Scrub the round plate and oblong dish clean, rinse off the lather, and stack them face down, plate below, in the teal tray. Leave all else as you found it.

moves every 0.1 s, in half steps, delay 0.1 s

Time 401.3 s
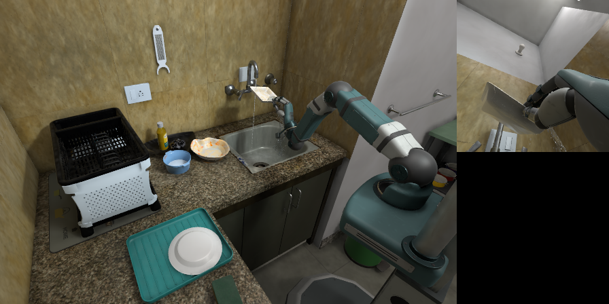C535 R556627542438483576534406507000t517545622i522555625m509556626e598586463

hold
hold
hold
hold
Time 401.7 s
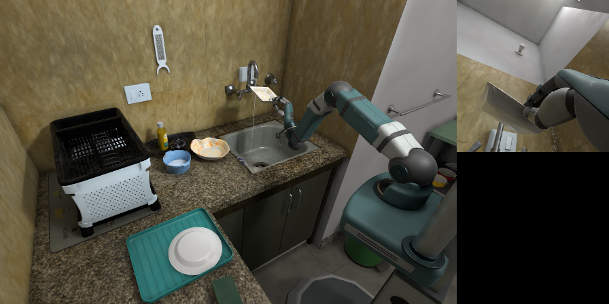C535 R555627542438483576534406507000t517545622i522555625m509556626e598586463

hold
hold
hold
hold
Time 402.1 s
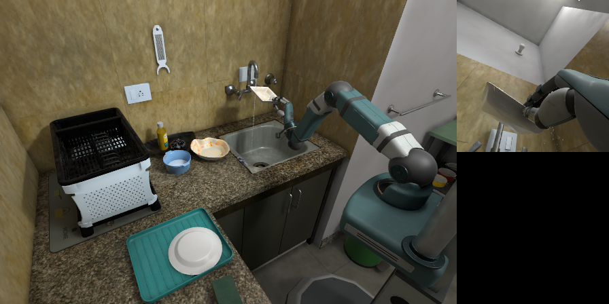C535 R555627542438483576534406507000t517545622i522555625m509556626e598586463

hold
hold
hold
hold
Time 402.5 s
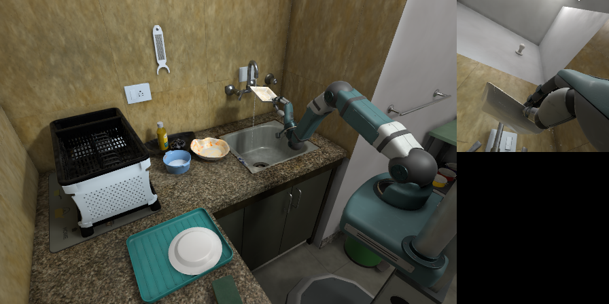C535 R555627542438483576534406507000t517545622i522555625m509556626e598586463

hold
hold
hold
hold
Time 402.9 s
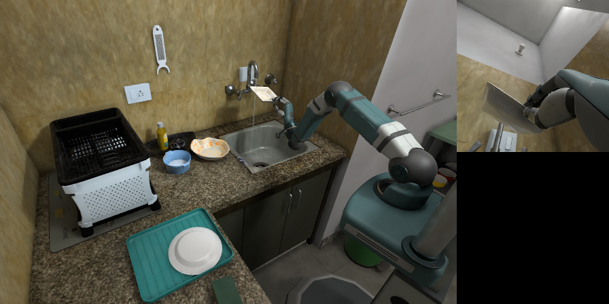C535 R555627542438483576534406507000t517545622i522555625m509556626e598586463

hold
hold
hold
hold
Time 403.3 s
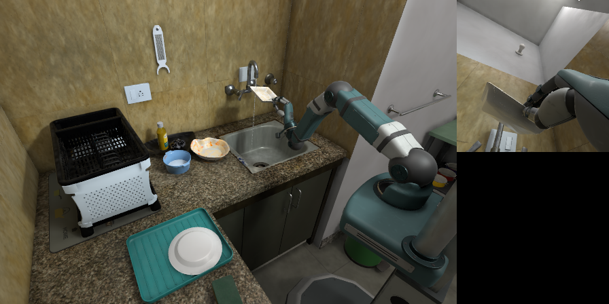C535 R555627542438483576534406507000t517545622i522555625m509556626e598586463

hold
hold
hold
hold
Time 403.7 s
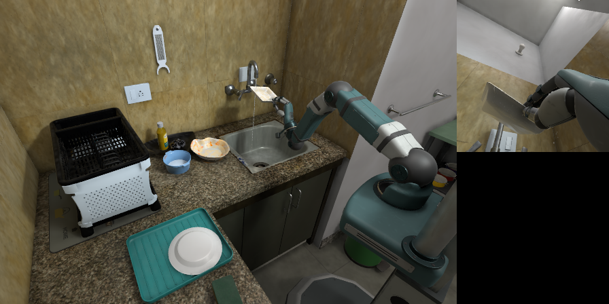C535 R555627542438483576534406507000t517545622i522555625m509556626e598586463

hold
hold
hold
hold
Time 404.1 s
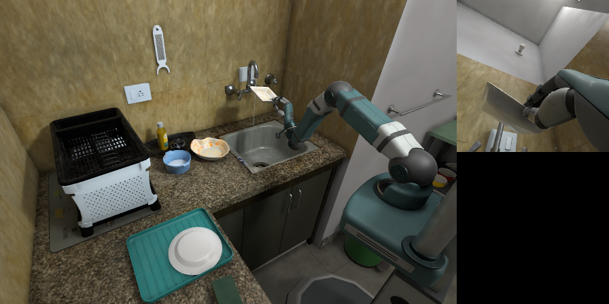C535 R555627542438483576534406507000t517545622i522555625m509556626e598586463

hold
hold
hold
hold
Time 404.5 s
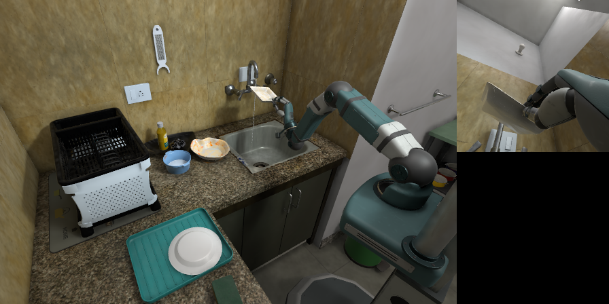C535 R555627542438483576534406507000t517545622i522555625m509556626e598586463

hold
hold
hold
hold
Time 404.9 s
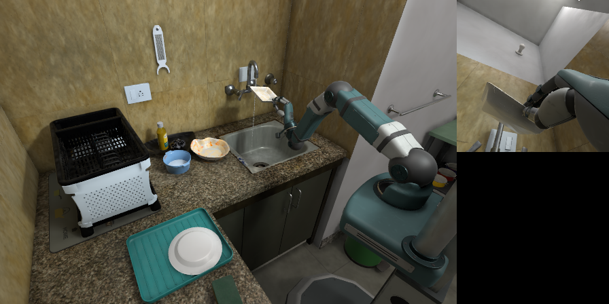C535 R555627542438483576534406507000t517545622i522555625m509556626e598586463

hold
hold
hold
R490494513499502496500
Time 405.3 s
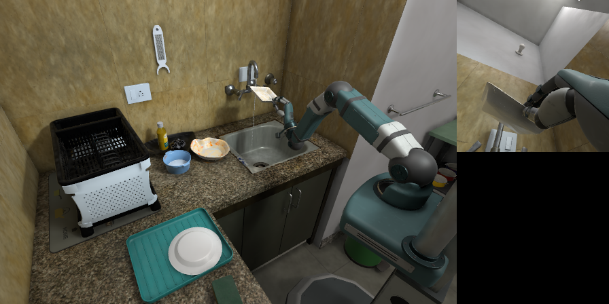C535 R555627542438483576534406507000t517545622i522555625m509556626e598586463

R478490527498506491500
R468486540497508487500
R463484547496508485500
R465482546496508485500
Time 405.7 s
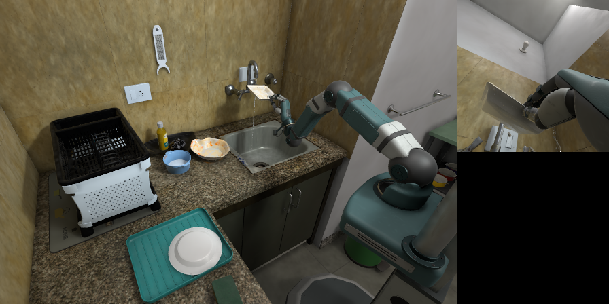C535 R552626547440487579529405507000t517545622i522555625m509556626e597585463

R471486538496506488500
R481490525498504491500
R488494514499502496500
R494498505
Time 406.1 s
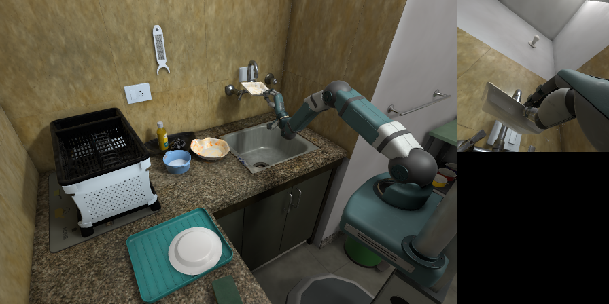C535 R545623555442494582521403508000t517545622i522555625m509556626e596585462

R494498499499500498500
R495500497
R495498497
hold
